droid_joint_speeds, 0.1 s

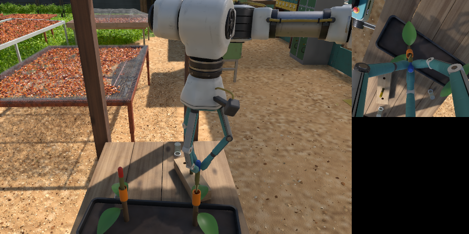R joints 87 33 -79 94 -94 98 -114, 516 -58 1033, 3 1 -100, 100 -9 2, 5, tips 0 -9 198, 8 5 199, -7 5 198. Torso joints 403. Base. Camera 595 392 1390, -6 -88 -47, -100 7 0

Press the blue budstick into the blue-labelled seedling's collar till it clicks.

[-0.04, 0.00, -0.02, -0.01, -0.03, -0.04, -0.01, 0.88, 0.000, 0.000, 0.000, 0.000, 0.000, 0.000, 0.000, 0.000, 0.000, 0.000, 0.000, 0.000, 0.00]
